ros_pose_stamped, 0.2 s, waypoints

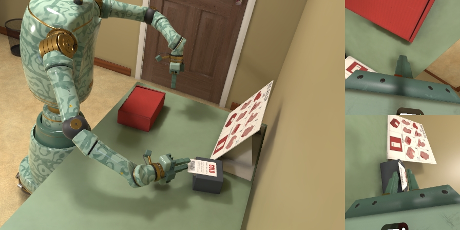R 646 -410 842, 81 58 -7, 5 4 100, 24. L 546 72 889, 9 -26 -96, 1 97 -26, 0. Base. Camera 538 -1449 1830, 2 81 -59, 98 9 15
right_pose: {position: {x: 0.6460, y: -0.4103, z: 0.8420}, orientation: {x: 0.331, y: 0.651, z: 0.607, w: 0.312}}
right_gripper: {position: 0.0240}
left_pose: {position: {x: 0.5456, y: 0.0715, z: 0.8894}, orientation: {x: -0.003, y: 0.990, z: -0.131, w: 0.043}}
left_gripper: {position: 0.0000}
base: {forward: 0.0000, left: 0.0000, turn_left: 0.000}

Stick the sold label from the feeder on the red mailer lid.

right_pose: {position: {x: 0.6501, y: -0.4077, z: 0.8414}, orientation: {x: 0.332, y: 0.652, z: 0.606, w: 0.313}}
left_pose: {position: {x: 0.5455, y: 0.0716, z: 0.8894}, orientation: {x: -0.003, y: 0.990, z: -0.131, w: 0.043}}
base: {forward: 0.0002, left: 0.0000, turn_left: 0.001}
